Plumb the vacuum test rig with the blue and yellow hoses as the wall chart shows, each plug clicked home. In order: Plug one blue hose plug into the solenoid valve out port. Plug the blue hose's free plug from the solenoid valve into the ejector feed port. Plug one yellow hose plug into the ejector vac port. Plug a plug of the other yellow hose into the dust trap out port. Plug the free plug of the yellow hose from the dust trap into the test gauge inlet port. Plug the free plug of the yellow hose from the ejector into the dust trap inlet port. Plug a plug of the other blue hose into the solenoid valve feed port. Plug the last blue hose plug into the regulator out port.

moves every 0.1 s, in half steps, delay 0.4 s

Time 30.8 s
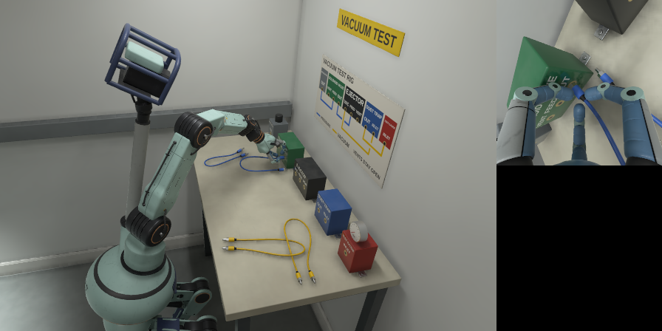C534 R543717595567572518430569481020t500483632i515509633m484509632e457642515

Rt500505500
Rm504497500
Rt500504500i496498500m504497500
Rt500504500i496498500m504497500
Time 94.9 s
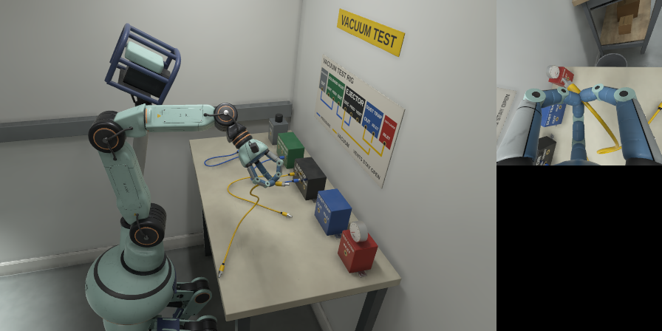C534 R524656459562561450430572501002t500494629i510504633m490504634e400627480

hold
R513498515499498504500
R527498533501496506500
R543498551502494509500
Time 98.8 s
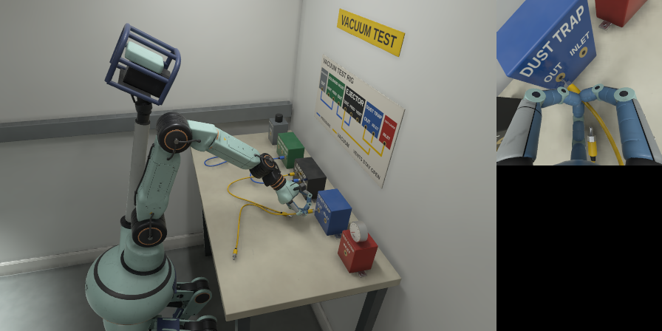C534 R561718499570569482431559457002t500494629i510504633m491504633e446631487

R502500500
Ri484493488m516492487
hold
hold
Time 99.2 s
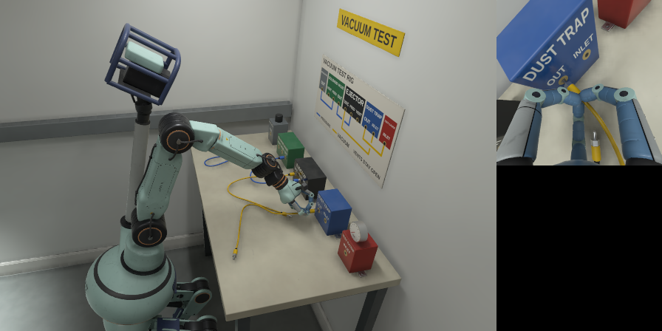C534 R563718499570569482431559457002t500494629i510504633m491504633e447631487

hold
hold
R506502501
R510502502
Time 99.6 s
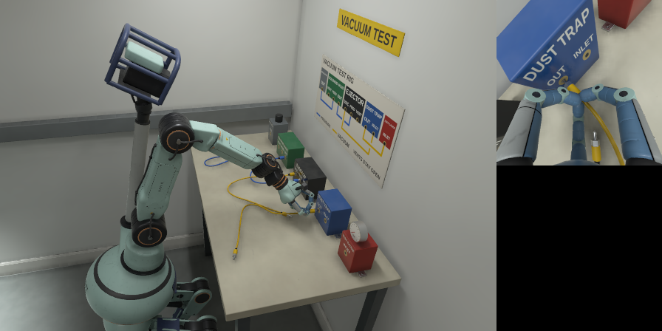C534 R563718499570569482431559457002t500494629i510504633m491504633e447631487

R518500504
R523500506
R525500506
R525500506
R522502503
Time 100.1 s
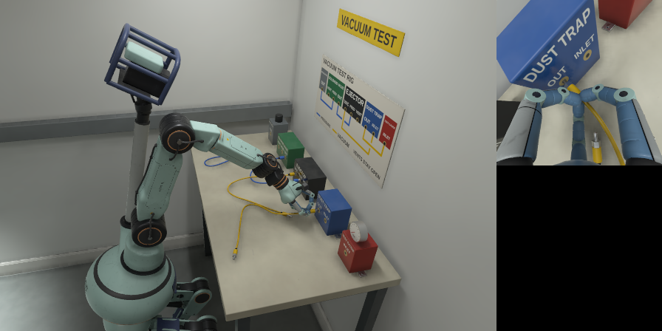C534 R564718499570569482431558457001t500495629i510505633m491504634e449631488

hold
Rm516490488
hold
R516502504t500503498
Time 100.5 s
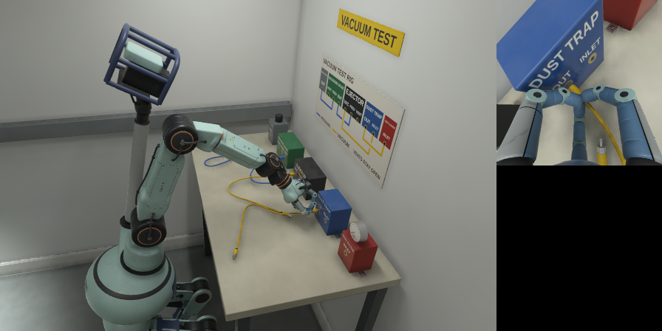C534 R566718500570569482431558457002t500496628i509506633m490506633e451632488

R510502502
R502502499
R499502498
R496502499
R496500499
hold
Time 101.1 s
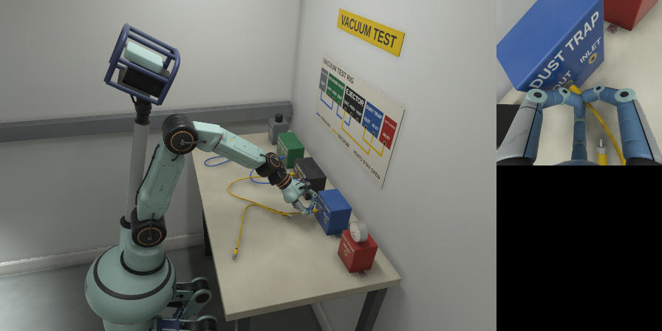C534 R566718500570569482431559457002t500496629i509506634m491506633e450632488

hold
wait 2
Rt500504497i486493488m514493488
R500500500t500498500i494498493m506498493
Rt500490503i503503498m497503498
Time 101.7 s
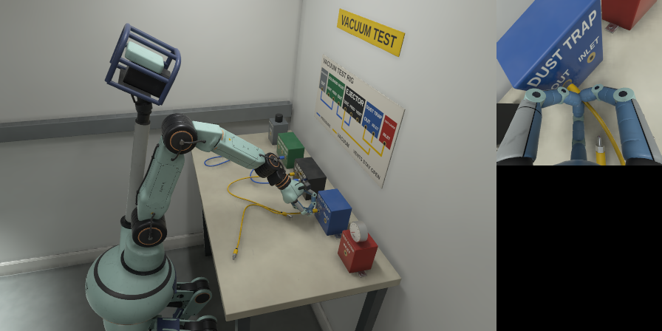C534 R565718500570569482431559457001t500494629i509504634m491504634e449632488

Rt500488504i506505499m494505499
Rt500488504i507506500m493506500
Rt500491503i505504501
Rt500498500m498502500
hold
R500498500t500501500
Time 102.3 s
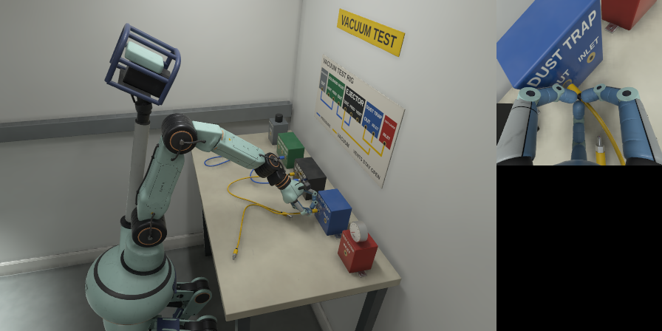C534 R565718500570569482431559457016t500483632i514507632m486507632e449632488

R498494500t500501500
R492484500
R485472503
R471458499
R450444494
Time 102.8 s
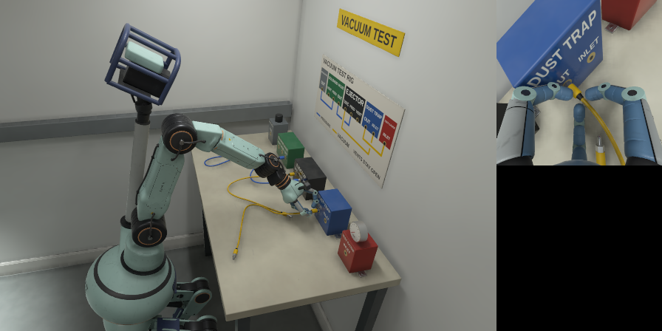C534 R565717500570569482431559457021t500481633i516509633m484509632e449632488

R433442486
R424450482
R441472482
R473494485
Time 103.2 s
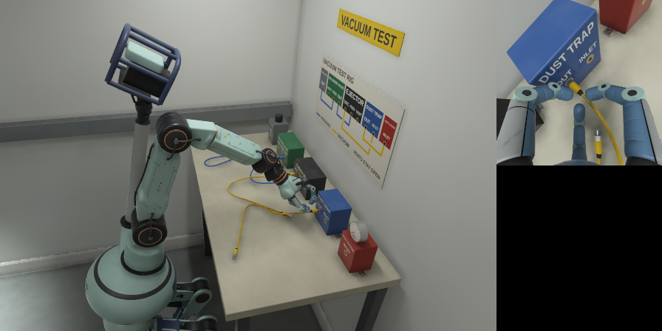C534 R560710500570569482431559457021t500482633i516509633m484509632e440628485

R494504490
hold
hold
hold
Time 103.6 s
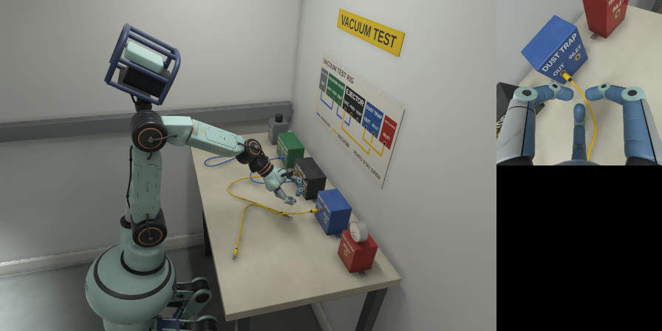C534 R546701496571569482432559457021t500482633i516509633m484509632e426626480

hold
B500501500
B500505500
B500510500
B500516500
B500521500
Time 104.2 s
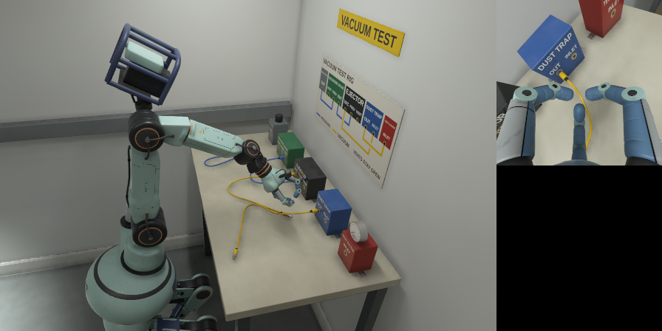C534 R546702495570569482431559457021t500482633i516509633m484509632e426626481

B500525500
B500529500
B501532500
B501534500
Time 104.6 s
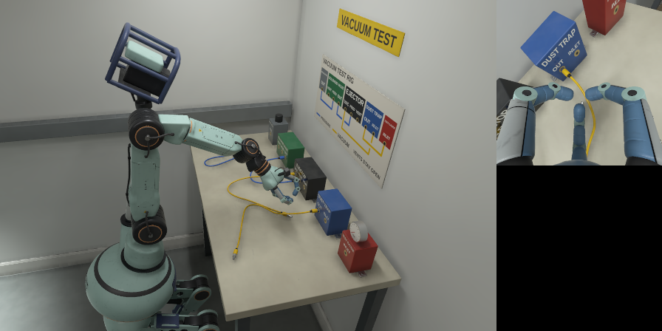C534 R545702500570569482431559457021t500482633i516509633m484509632e425626487

B500536501
B500535501
B500534500
B500534500
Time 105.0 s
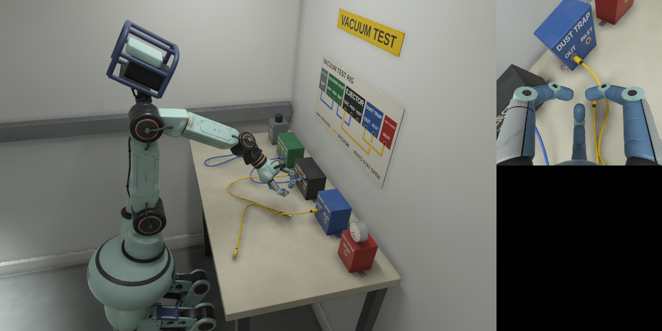C534 R542702513570569482431559457021t500482633i516509633m484509632e422626500

B500533500
B501529500
B501525500
B500521500
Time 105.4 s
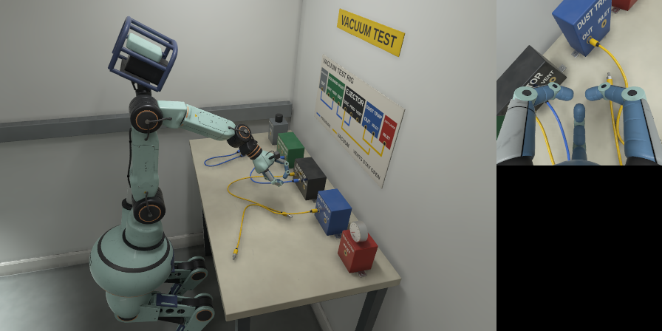C534 R539702528570569482431559457021t500482633i516509633m484509632e418626515

B500516500
B500511500
B500506500
hold
